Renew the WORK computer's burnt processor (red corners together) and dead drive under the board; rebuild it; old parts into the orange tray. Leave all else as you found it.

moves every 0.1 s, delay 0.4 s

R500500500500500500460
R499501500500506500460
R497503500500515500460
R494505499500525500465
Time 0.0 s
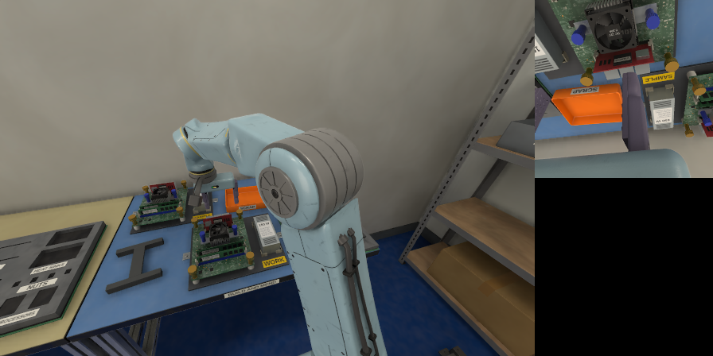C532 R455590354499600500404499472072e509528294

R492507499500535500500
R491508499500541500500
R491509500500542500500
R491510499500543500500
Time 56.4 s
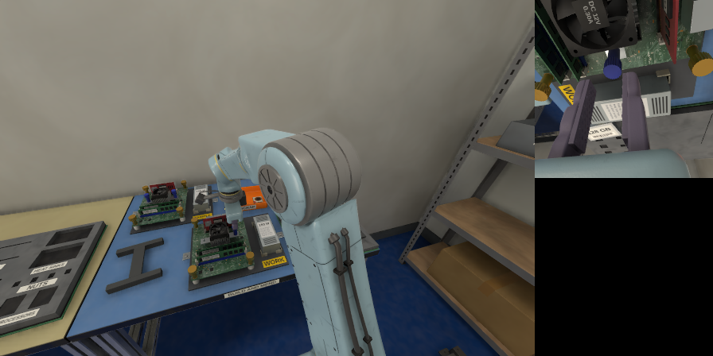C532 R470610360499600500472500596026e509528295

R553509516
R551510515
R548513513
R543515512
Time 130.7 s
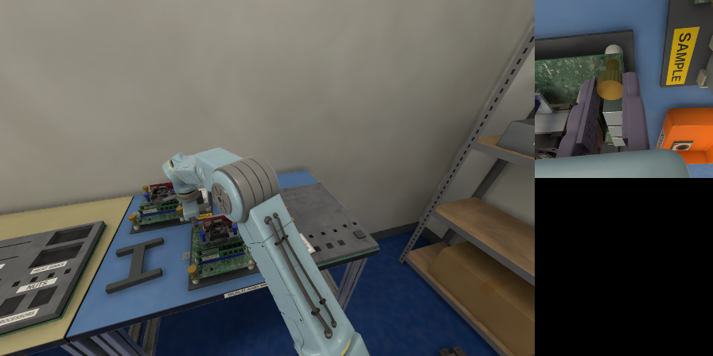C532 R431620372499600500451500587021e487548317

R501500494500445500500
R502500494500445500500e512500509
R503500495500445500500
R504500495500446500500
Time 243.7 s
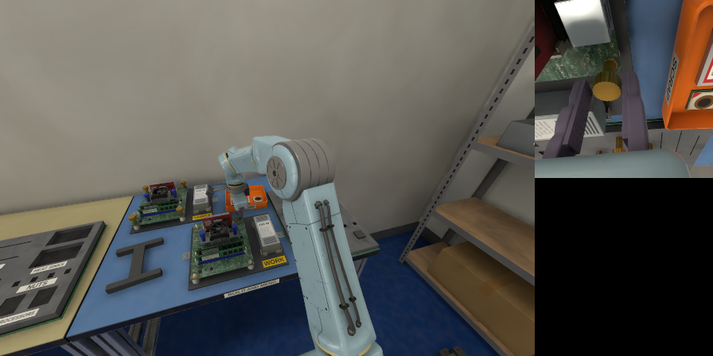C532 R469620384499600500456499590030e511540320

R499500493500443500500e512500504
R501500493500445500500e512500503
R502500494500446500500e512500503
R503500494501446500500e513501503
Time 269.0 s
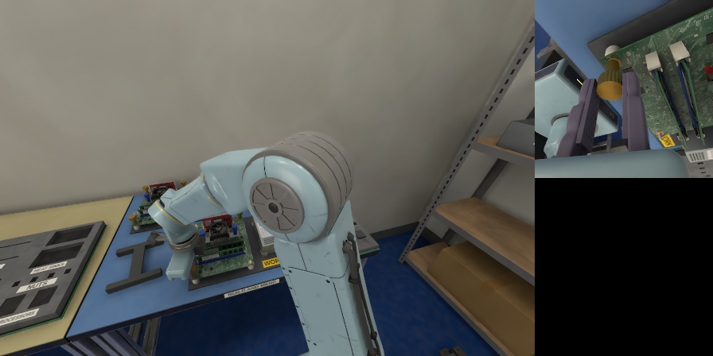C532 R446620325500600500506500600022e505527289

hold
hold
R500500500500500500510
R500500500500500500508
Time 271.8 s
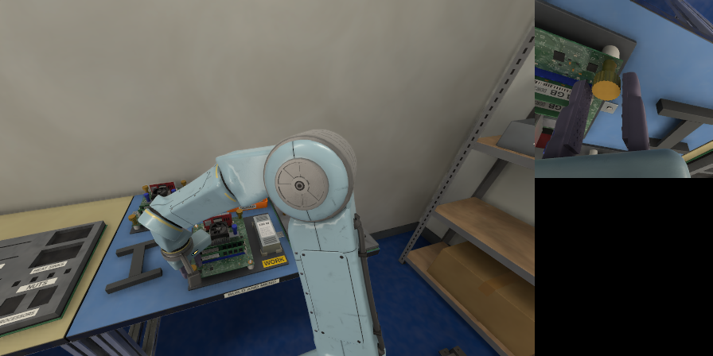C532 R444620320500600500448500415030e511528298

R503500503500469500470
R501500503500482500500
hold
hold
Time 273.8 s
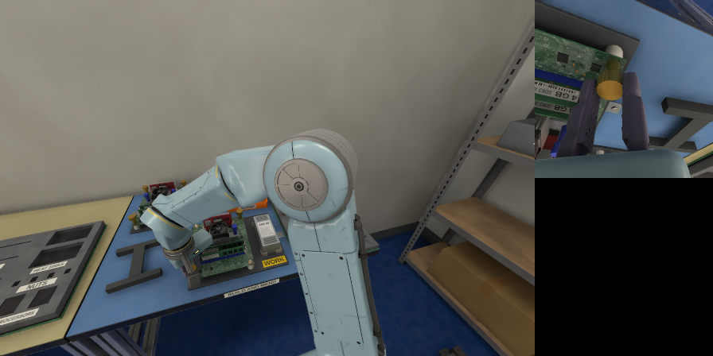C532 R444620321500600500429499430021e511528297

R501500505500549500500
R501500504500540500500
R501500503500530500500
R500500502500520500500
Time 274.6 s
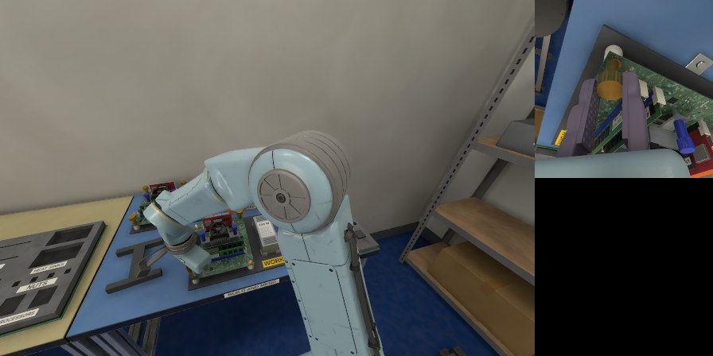C532 R444620324499600500418499557022e507528293

R501500501500524500500
R501500501500525500500
R502500501500525500500
R502500501500525500500
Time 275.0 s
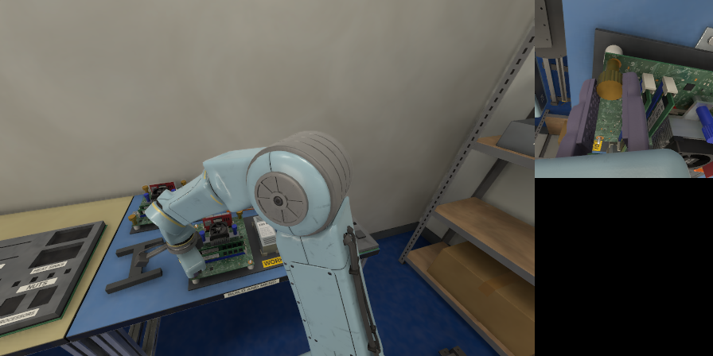C532 R444620325499600500439499579022e506528292

R501500501500522500500
R499500500500495500500
R499500500500486500500
R500500500
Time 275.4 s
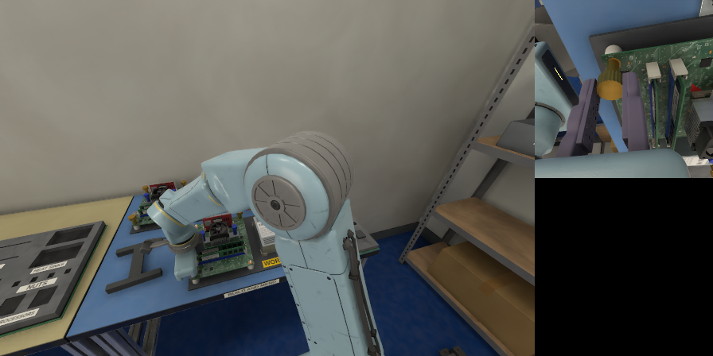C532 R445620325499600500472500596022e506528290

hold
hold
R500500500500499500510
hold
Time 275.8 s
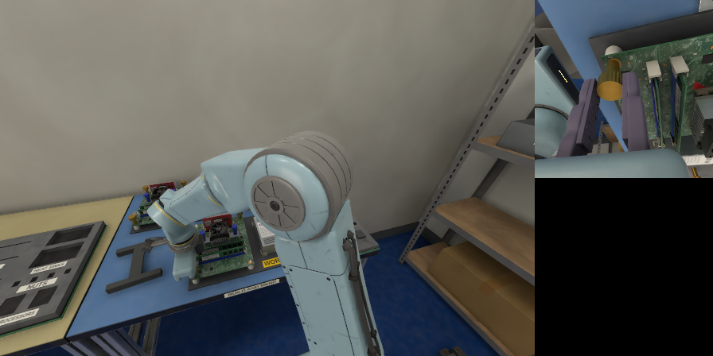C532 R445620325499600500473500596022e506527290

hold
hold
hold
hold
R500499501
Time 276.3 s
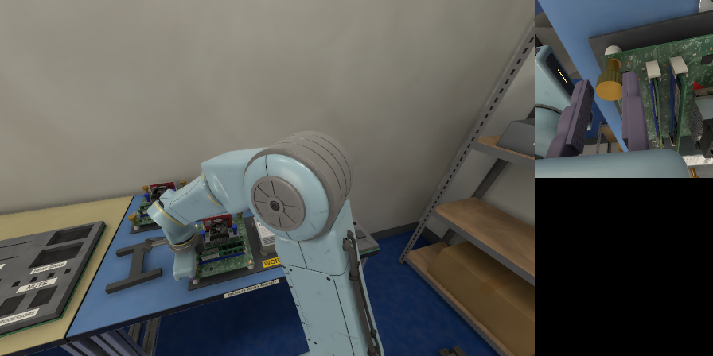C532 R445620325499600500472500596032e506527290

R500496502
R500488502
R501481502500499500500
R507478507500493500500
R515480514500485500500
R525486522500476500500
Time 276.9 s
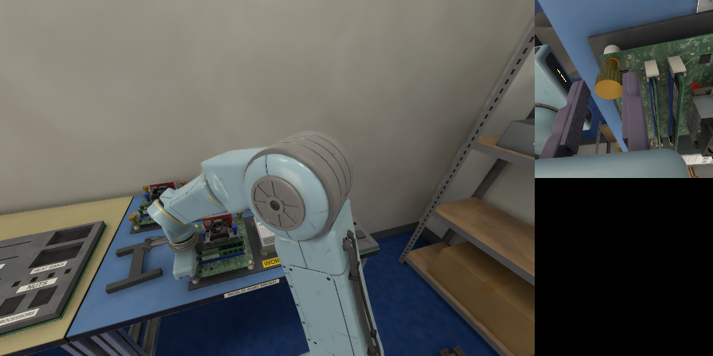C532 R445620326499600500472500596032e506527290

R532491528500469500500
R534495530500466500500
R535497530501465500500
R535498531501465500500
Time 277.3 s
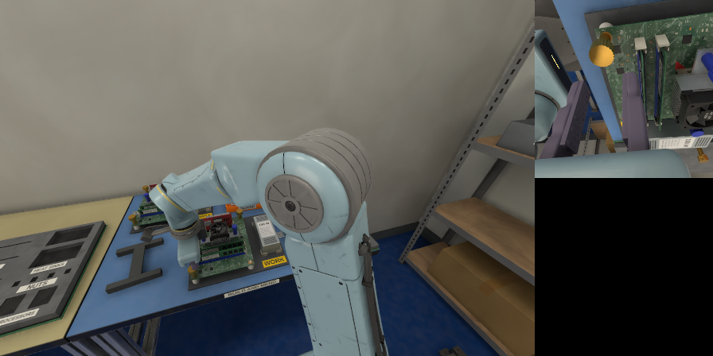C532 R449611329499600500461500592032e510526288

R535499532500465499500
R536500532500464499500
R536501531500464500500
R536502531501464500500
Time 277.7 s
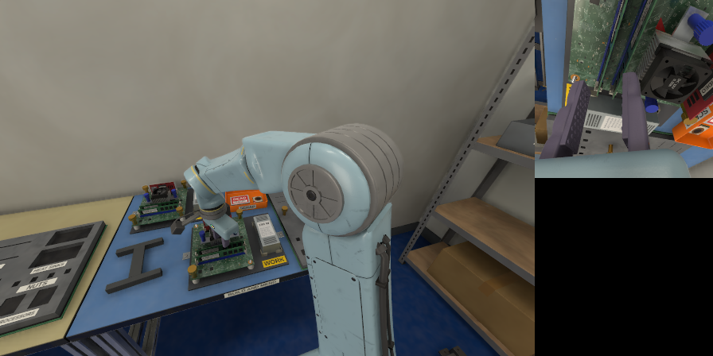C532 R463608342499600500422499562032e517525289

R536503532501464500500
R537504533500463500500
R538505534500462499500
R539507534501462499500
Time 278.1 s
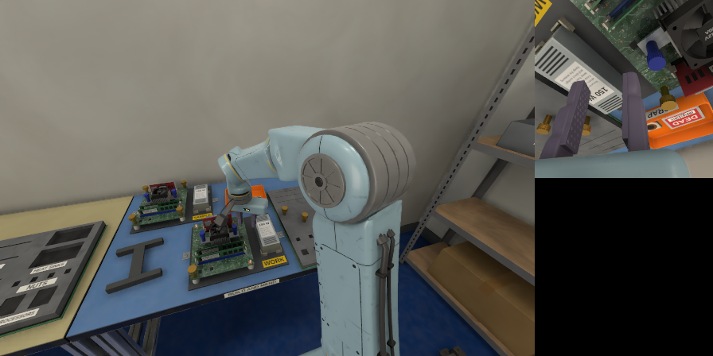C532 R479608356499600500401499513032e521525294

R539509534501461500500
R536512531500464500500
R525513522500475500500
R512511511500486500500
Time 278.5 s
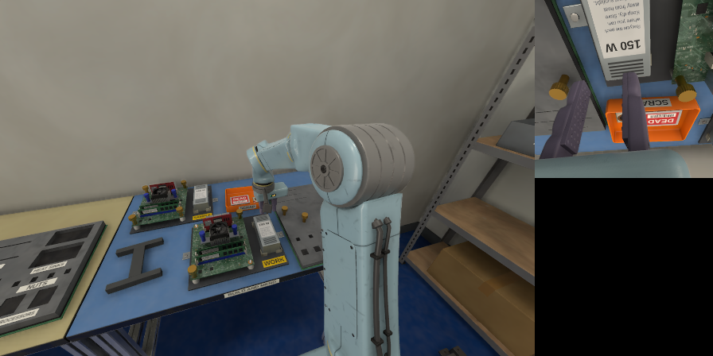C532 R495610371499600500409499458032e526528302

R504505504
hold
R500500499501500500500
R500500500
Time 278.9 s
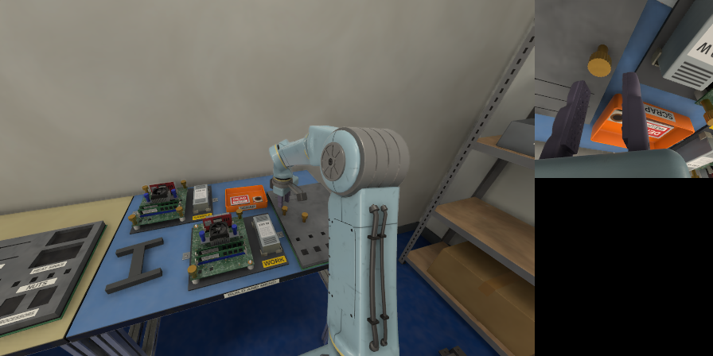C532 R510614383499600500440499420032e533532312

hold
R500502500
R500507499
R499511499500501500500
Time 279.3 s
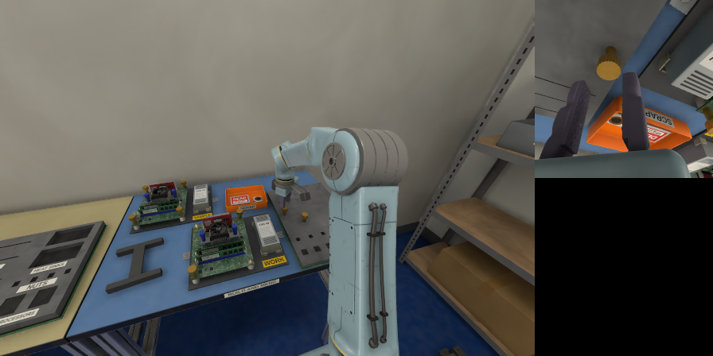C532 R511616384499600500444500417032e534533313

R499513500
R500513500
R502509502
R502504503
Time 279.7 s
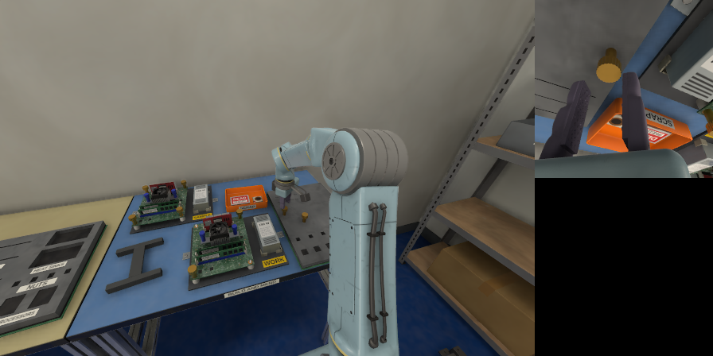C532 R511617384499600500444500417032e534533313

R501501502
hold
R500500500500500500487
hold
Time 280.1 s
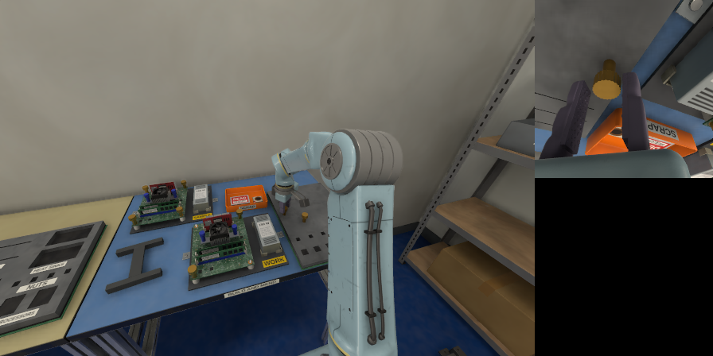C532 R511622385499600500444500417032e533534316

hold
hold
hold
R500500500500500500495
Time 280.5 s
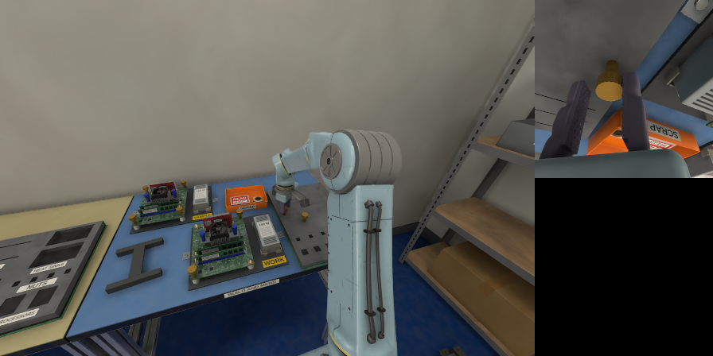C532 R512623385499600500443500417031e534534316

hold
hold
R500494500
R499487499500499500500
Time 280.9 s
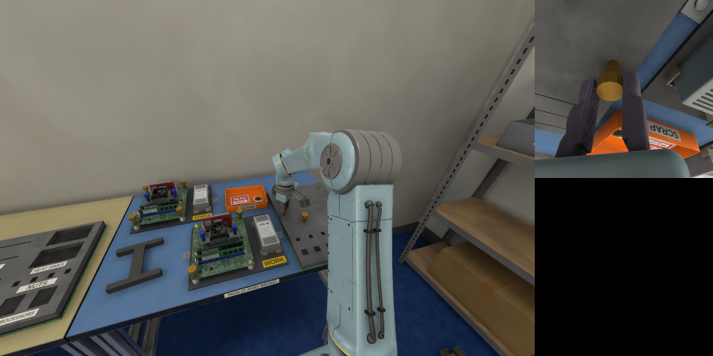C532 R512623385499600500444500417022e534534316

R497480493500491500500
R493479485500481500500
R488482475500470500500
R485487469500461500500
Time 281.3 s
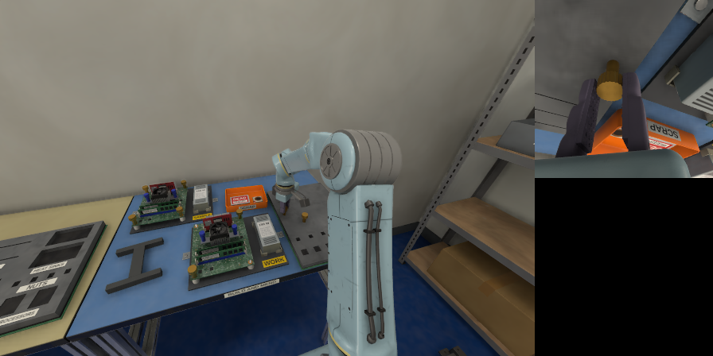C532 R512622385499600500443500417022e534534316

R484490466500456500500
R483492464500455500500
R483494464500455500500
R483495465500455500500
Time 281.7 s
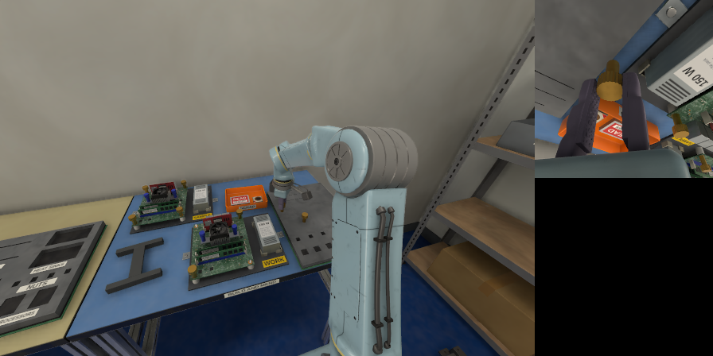C532 R508613379499600501468500405022e534530308

R483497466500455500500
R483498466499456500500
R483499465499456500500
R483501465500456500500
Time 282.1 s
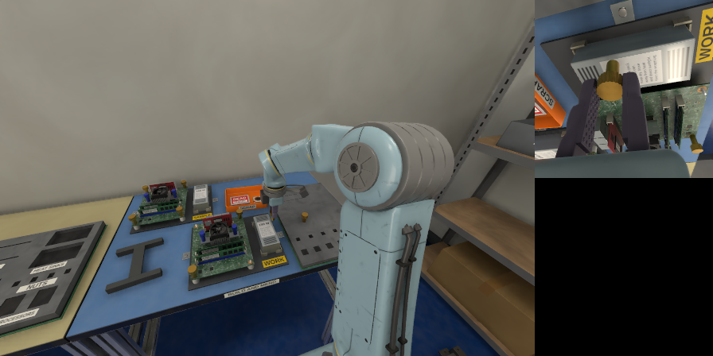C532 R501610363500600501535501406022e533525296

R483504466500456500500
R484507469500459500500
R489511478500472500500
R495512488499485500500
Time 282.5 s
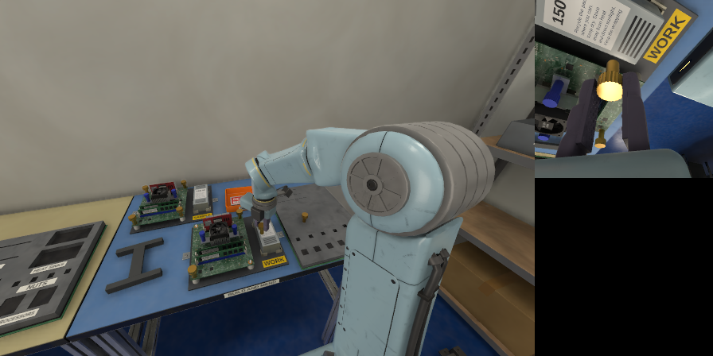C532 R494609348500600500586500450022e531522285

R498508497
hold
R500500500
hold
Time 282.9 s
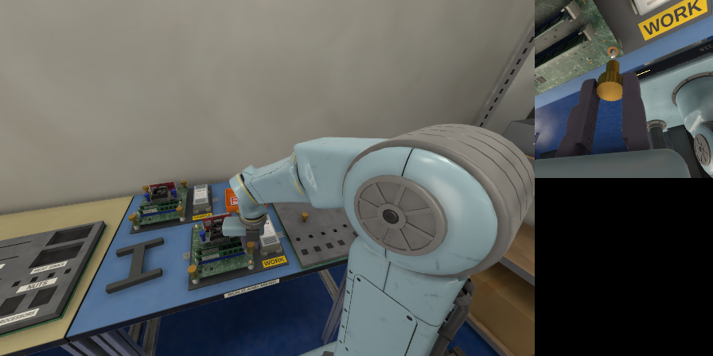C532 R487612335500600501600500505022e529521277

R500501500
R500505501
R500509501
R500510500
R500509499
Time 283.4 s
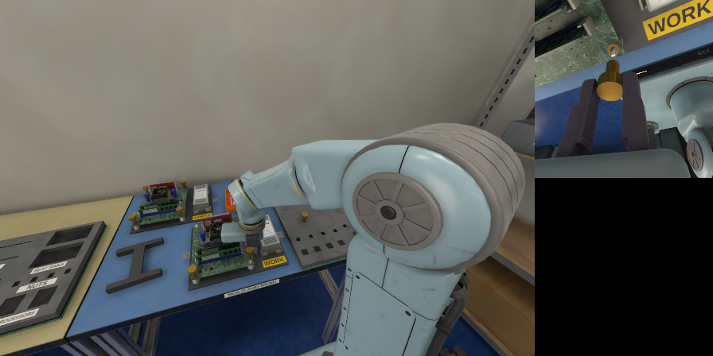C532 R487614334500600500600500509022e529521278

R500508500
R500507500
hold
R500501500
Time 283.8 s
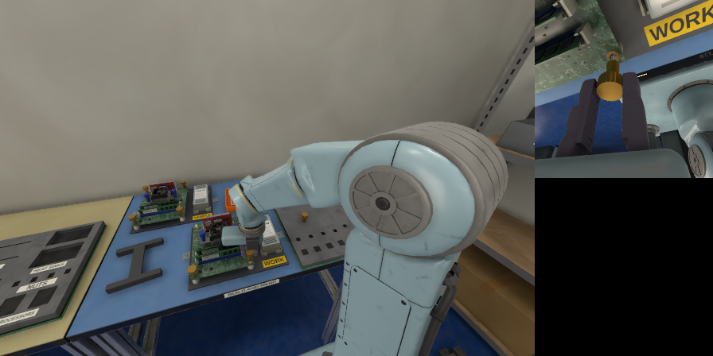C532 R487618334500600500600500509022e529522281

hold
hold
R500501499501512500500
R500501497501525500500
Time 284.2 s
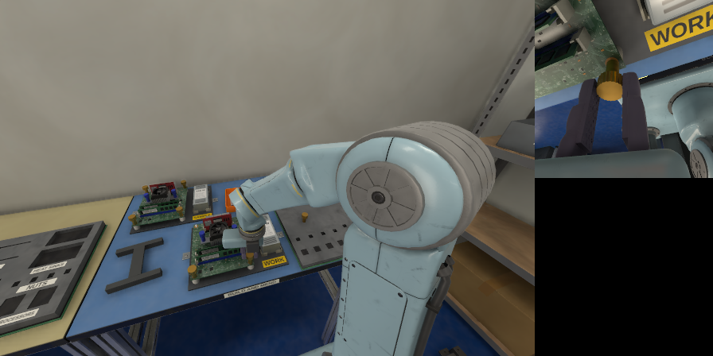C532 R487620334500600500600500509022e529522283

R499501496500536500500
R499501496500545500500
R498501496500548500500
R497501496500549500500
R496501497500550500500
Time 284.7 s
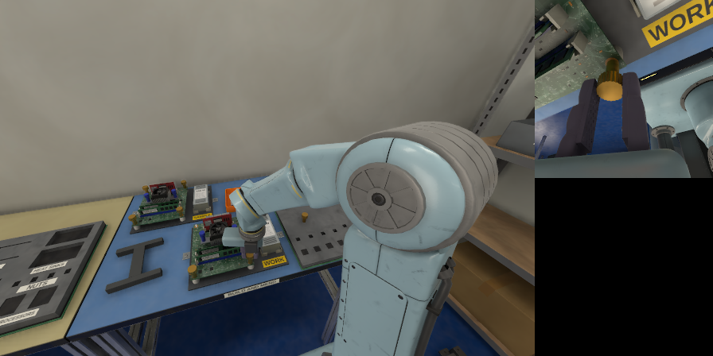C532 R487620334500600501600500491022e529522282

R496501498500549500500
R496500498500549500500
R495500499500549500500
R495500500500549500500
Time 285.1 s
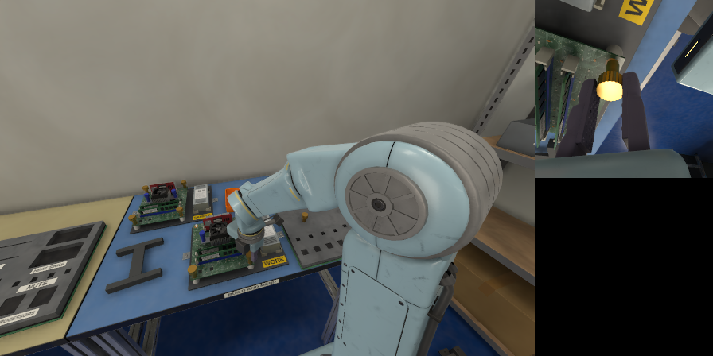C532 R486620332500600500571500429022e528522281

R496500501500548500500
R496500502500548500500
R496500503500549500500
R497500503500549500500
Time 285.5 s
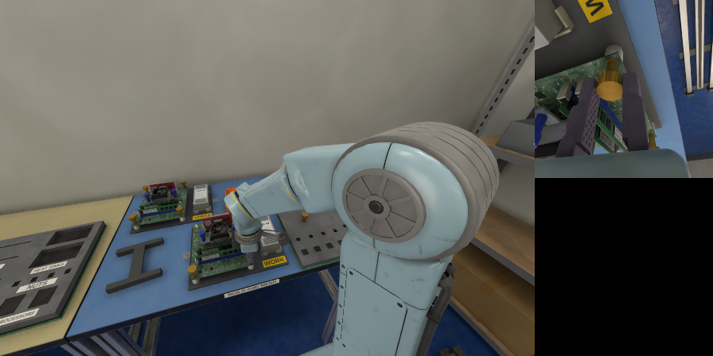C532 R484620331500600500504500400022e527522280

R497500504500548500500
R498500504500548500500e501501506
R499500505500549500500
R500500505500550500500
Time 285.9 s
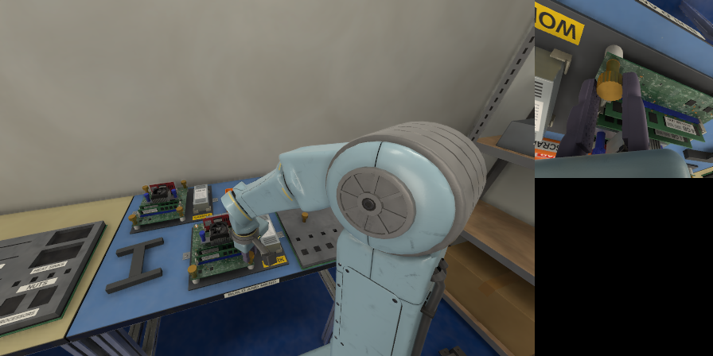C532 R482620332500600500436500423022e526522282

R501500505500550500500
R502500505500551500500
R503500504500550500500
R503500504500550500500
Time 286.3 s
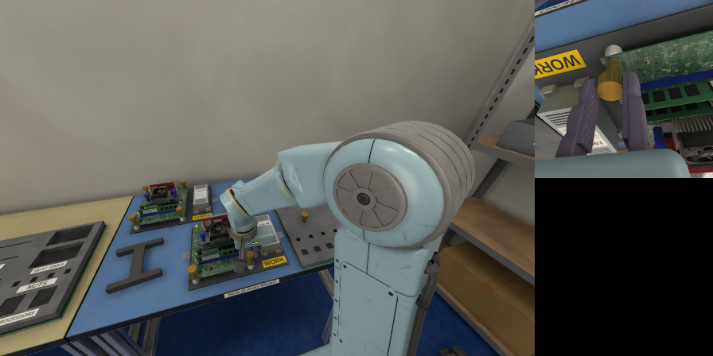C532 R481620333500600500401500487022e526522284

R504500503500551500500
R505500502500550500500
R505500501500550500500
R505500500500550500500
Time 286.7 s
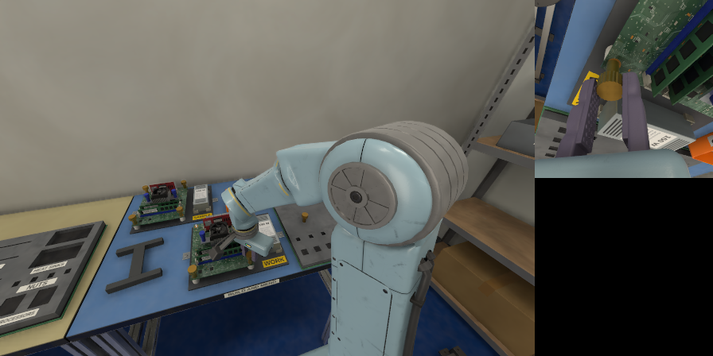C532 R482620335499600500419499559022e525523284

R505500500500551500500
R505500499500551500500
R505500498500550500500
R504500497500543500500
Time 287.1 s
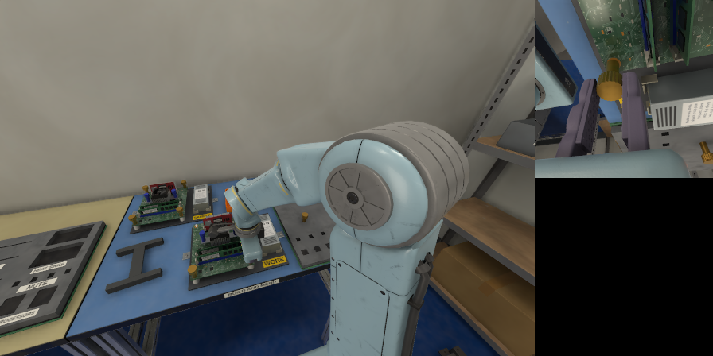C532 R484620336499600500483500599022e525523284

R503500498500533500500
R502500498500521500500
hold
hold
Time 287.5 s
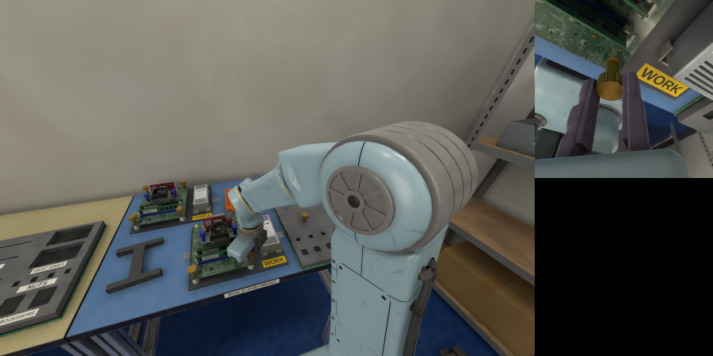C532 R486620336499600500557500582022e525522282

R500500500500500500510
R500500500500500500507
R500500500500499500500
hold
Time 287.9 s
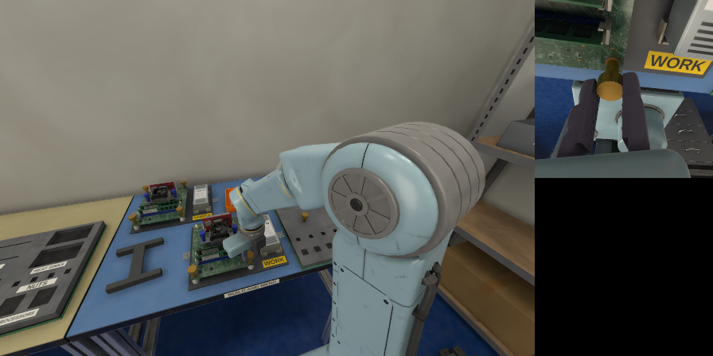C532 R486620335500600501580500559022e525522281

R500500500500499500500
R500500501500491500500
R500500503500479500500
R499500504500466500500
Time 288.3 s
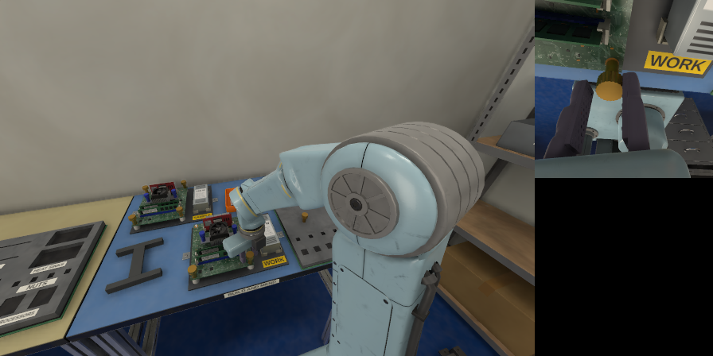C532 R486620335500600500580500559029e525522281

R496500504500456500500
R494500503500451500500
R494500502500449500500
R494500500500448500500
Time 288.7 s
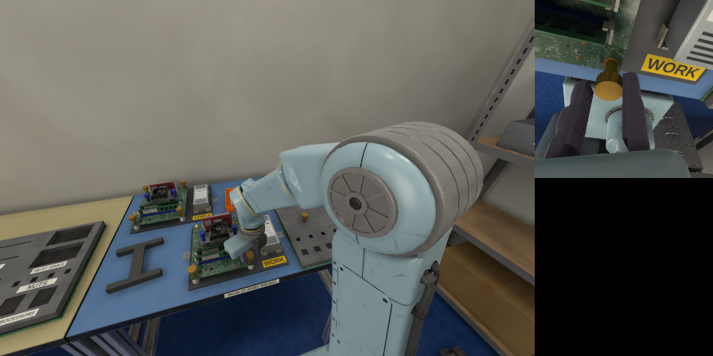C532 R486620336499600500570500571029e525522282

R494500499500448500500
R494500498500448500500
R495500496500449500500e503500503
R495500495500448500500e504500502
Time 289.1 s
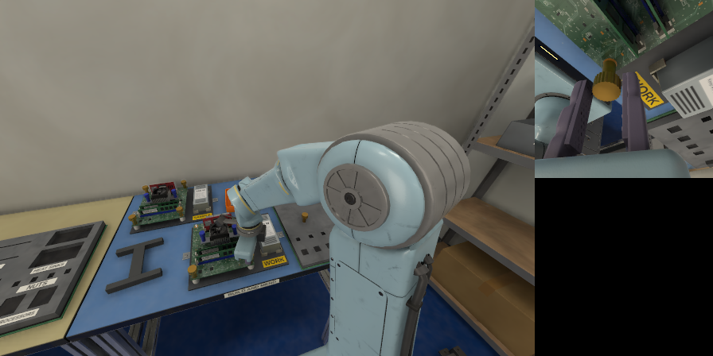C532 R484620337499600500506500600029e524523284

R497500495500448500500
R497500495500449500500
R499500494500450500500
R500500494501450500500
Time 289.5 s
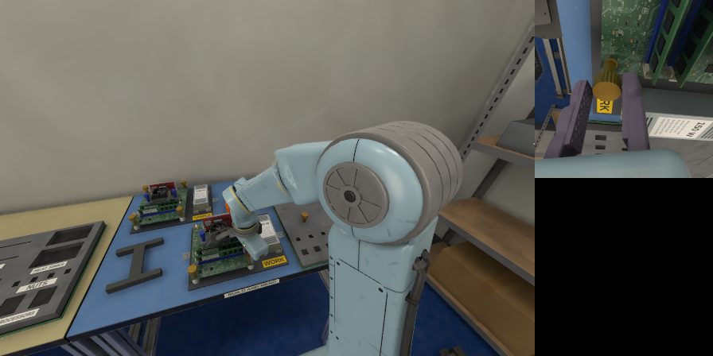C532 R482620336499600500433499574029e525523285

R501500494501450500500
R502500494500450500500
R503500495500451500500
R504500495500452500500
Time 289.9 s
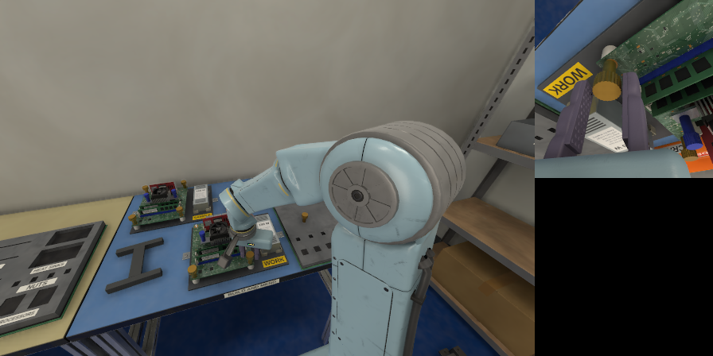C532 R481620334499600500400499506029e525523285

R505500496500453500500
R505500497500453500500
R505500499500453500500
R506500500500453500500
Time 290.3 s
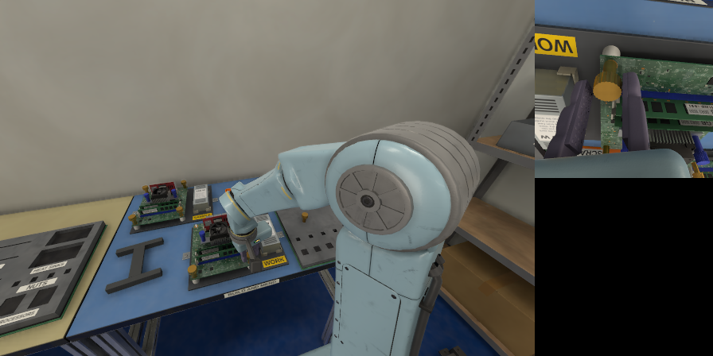C532 R481620331499600500423500436029e526522282

R506500500501453500500
R505499501501453500500
R505500503500453500500
R505500504500453500500
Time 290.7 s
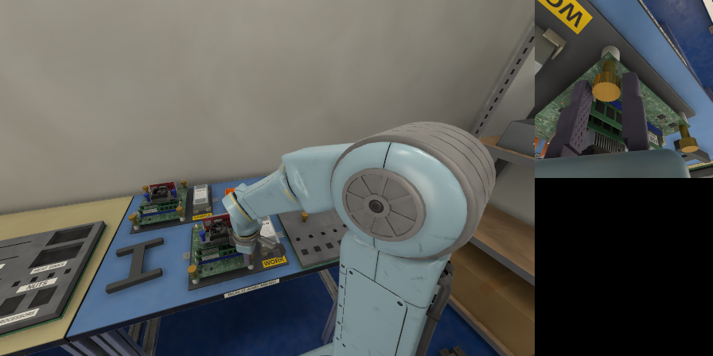C532 R484620330500600500485500401029e527522281

R504500504500452500500
R503500504500453500500
R503500506500451500500
R502500506500452500500
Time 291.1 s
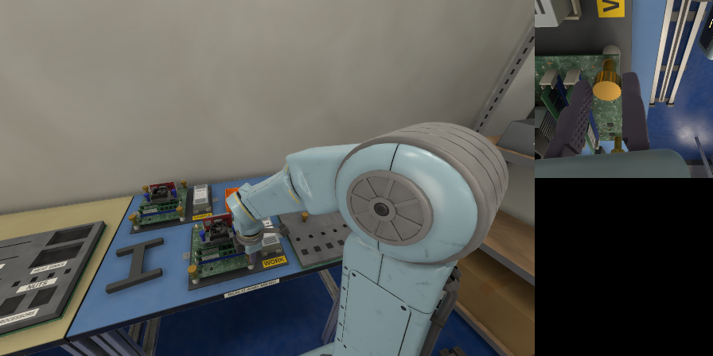C532 R486620331500600500554500416029e528522280

R499500504500461500500
R497500503500471500489
R497500501500485500500
hold
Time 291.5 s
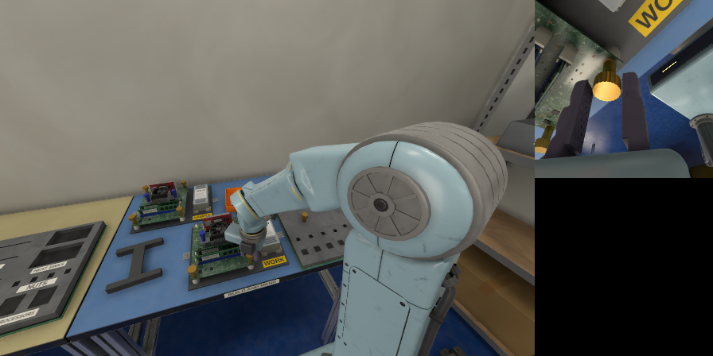C532 R488620333500600501596500474029e528522281

hold
R500500500
R500500500500500500494
hold
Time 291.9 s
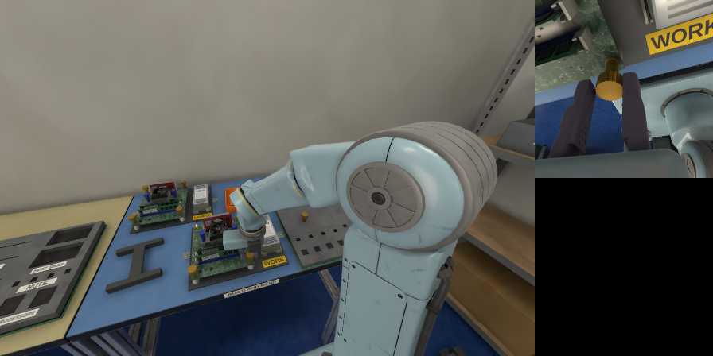C532 R487620334500600501598500517023e529522283

hold
R500500499500511500500
R500500498500525500500
R500500496500537500500
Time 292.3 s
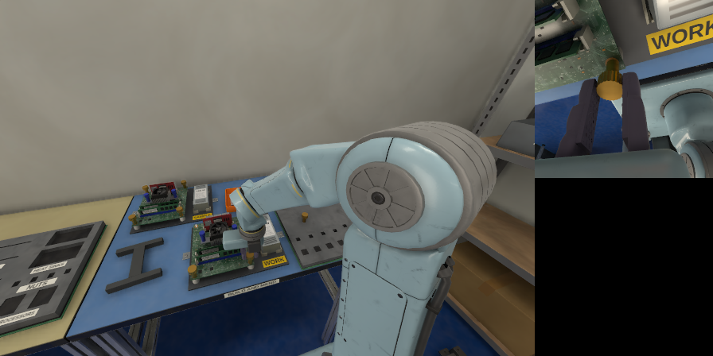C532 R487620334500600501598500518022e529522283

R499500496500545500500
R498500496500548500500
R498500496500547500500
R497500497500548500500
